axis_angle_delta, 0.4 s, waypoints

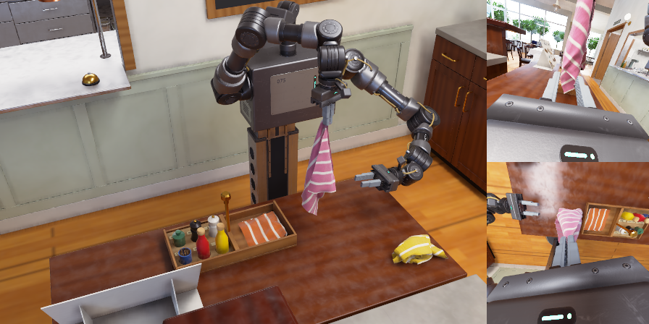R 512 -65 464, 0 0 -100, 32 -95 0, 2. L 513 82 183, 1 -99 15, -100 -1 0, 31. Base. Camera 1726 -731 1272, -78 25 -57, 33 94 -4

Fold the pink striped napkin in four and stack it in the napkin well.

right position: -0.1 0.0 0.0; rotation: 0.00 0.00 -1.00 13.4; gripper: 0.4
left position: 0.0 -0.7 0.4; rotation: -0.62 -0.34 -0.70 0.7
base: 0.0 0.0 0.0
